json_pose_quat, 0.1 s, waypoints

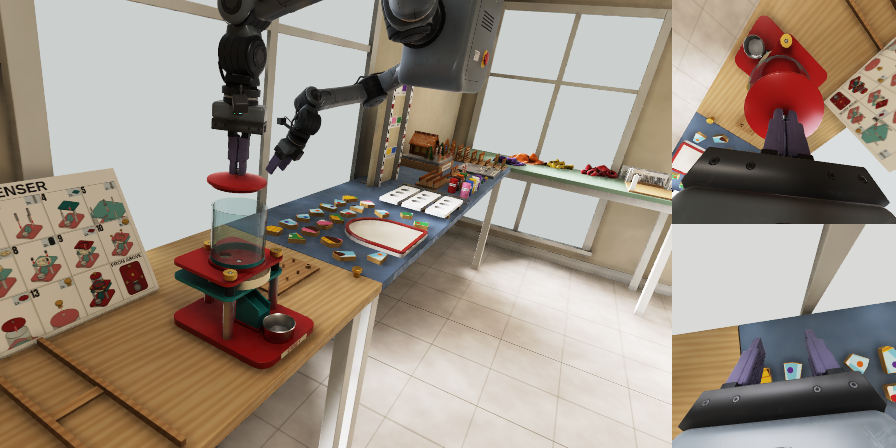R 486 95 198, 55 -3 -84, 1 -100 4, 57. L 183 629 339, 0 0 -100, 86 51 0, 6. Base. Camera -370 1253 550, 43 -83 -35, -86 -50 12
{"right": {"position": [0.486, 0.095, 0.198], "rotation": [0.018, 0.958, 0.012, 0.285], "gripper": 0.057}, "left": {"position": [0.183, 0.629, 0.339], "rotation": [0.000, 0.496, 0.868, -0.001], "gripper": 0.006}, "base": [0.000, 0.000, 0.000]}

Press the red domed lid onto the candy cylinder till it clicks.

{"right": {"rotation": [0.019, 0.959, 0.007, 0.283], "gripper": 0.056}, "left": {"position": [0.164, 0.639, 0.323], "rotation": [-0.002, 0.496, 0.868, 0.000], "gripper": 0.000}}
